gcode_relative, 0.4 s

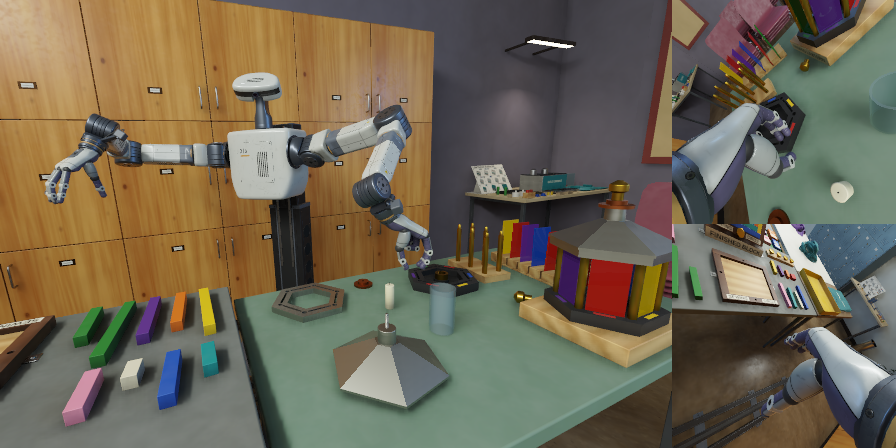R 601 -271 282, 0 0 -100, 100 0 0, 96, tips 15 -12 123, 21 106 124, 4 106 125, -13 107 122, -28 104 102. L 398 639 90, 0 0 -100, 58 -81 0, 27, tips 15 -27 123, 23 -70 125, 6 -69 124, -10 -40 65, -21 -40 58. Base. Camera 1184 739 368, -91 -36 -21, -36 93 -4

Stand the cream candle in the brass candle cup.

T2 G91 G1 X60.8 Y-36.2 Z-3.9 A0.2 B0.2 C-4.5 S36.2
